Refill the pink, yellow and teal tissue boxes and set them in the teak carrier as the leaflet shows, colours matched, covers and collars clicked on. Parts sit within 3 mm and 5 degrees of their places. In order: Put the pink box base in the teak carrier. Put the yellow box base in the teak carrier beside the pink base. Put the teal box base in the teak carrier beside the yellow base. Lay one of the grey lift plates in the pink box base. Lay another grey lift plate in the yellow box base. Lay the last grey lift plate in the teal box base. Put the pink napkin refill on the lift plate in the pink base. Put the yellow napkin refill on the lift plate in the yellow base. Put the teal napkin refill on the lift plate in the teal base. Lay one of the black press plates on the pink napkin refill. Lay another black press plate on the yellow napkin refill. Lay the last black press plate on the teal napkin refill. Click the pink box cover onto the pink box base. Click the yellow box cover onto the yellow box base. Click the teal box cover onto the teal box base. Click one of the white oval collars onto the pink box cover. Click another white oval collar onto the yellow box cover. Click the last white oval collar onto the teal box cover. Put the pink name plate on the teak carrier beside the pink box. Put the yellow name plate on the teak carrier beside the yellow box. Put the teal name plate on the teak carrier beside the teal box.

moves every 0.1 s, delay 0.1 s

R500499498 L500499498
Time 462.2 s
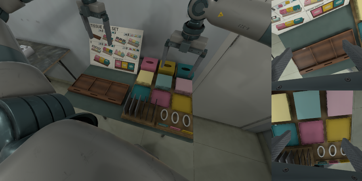C555 R551594345500600500586500449128e615536290 L451580391500600500586500449128e383527341

hold
R500497499
R501495499e499497501 Le502497502
R501492499e499495501
R501490498e499492501 L501499499e501493502
R500489498e499490501 Le501492502
R500487498e499488501 Le500491502
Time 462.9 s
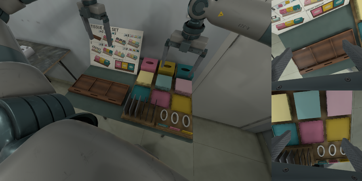C555 R551594345500600500586500449128e615536290 L451582391500600500586500449128e383527341

R500484499e499486501 Le500490501
R500482499e499484501 L500499498e500489501
R500480499e499482501 Le500487501
R500478498e499480501 Le499486502
R500476498e499478501 Le500484502
